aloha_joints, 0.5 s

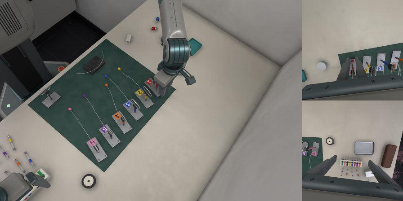R joints 105 40 -93 85 -79 98 -134, 670 -272 149, 0 0 -100, 0 -100 0, 128. L joints 103 43 -105 86 100 -85 44, 677 316 54, 0 -1 -100, 6 -100 1, 21. Torso joints 555. Camera 880 -82 869, -23 36 -90, 72 69 9
[1.806, 0.759, -1.830, 1.498, 1.748, -1.480, 0.772, 0.17, 1.840, 0.691, -1.627, 1.480, -1.377, 1.703, -2.345, 1.00, 0.555]

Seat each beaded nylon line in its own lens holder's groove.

[1.958, 0.827, -1.802, 1.689, 1.838, -1.595, 0.854, 0.17, 1.840, 0.691, -1.627, 1.480, -1.377, 1.703, -2.345, 1.00, 0.555]
